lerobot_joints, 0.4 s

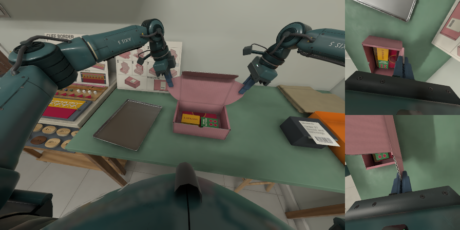R joints 108 46 -107 77 -65 77 -58, 560 -250 174, 9 27 -96, 99 -8 7, 3. L joints 97 19 -90 64 -76 81 -52, 585 58 175, 6 -28 -96, 99 -10 9, 3. Torso joints 331. Base. Head 5 46. Camera 110 7 460, 69 6 -72, 9 -100 0
{"right_j1.pos": 108.4, "right_j2.pos": 45.5, "right_j3.pos": -107.3, "right_j4.pos": 76.9, "right_j5.pos": -65.1, "right_j6.pos": 77.0, "right_j7.pos": -58.1, "right_grip.pos": 2, "left_j1.pos": 97.3, "left_j2.pos": 19.2, "left_j3.pos": -89.8, "left_j4.pos": 63.8, "left_j5.pos": -75.9, "left_j6.pos": 81.4, "left_j7.pos": -51.8, "left_grip.pos": 3, "t1.pos": 330.9, "forward.pos": 0.0, "left.pos": 0.0, "turn_left.pos": 0.0, "pan.pos": 5.2, "tilt.pos": 45.8}

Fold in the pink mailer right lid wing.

{"right_j1.pos": 111.5, "right_j2.pos": 48.3, "right_j3.pos": -110.6, "right_j4.pos": 83.8, "right_j5.pos": -66.6, "right_j6.pos": 72.0, "right_j7.pos": -43.4, "right_grip.pos": 0, "left_j1.pos": 98.2, "left_j2.pos": 22.4, "left_j3.pos": -91.0, "left_j4.pos": 71.5, "left_j5.pos": -77.9, "left_j6.pos": 77.7, "left_j7.pos": -35.7, "left_grip.pos": 0, "t1.pos": 330.2, "forward.pos": 0.0, "left.pos": -0.1, "turn_left.pos": 0.0, "pan.pos": 5.2, "tilt.pos": 45.8}
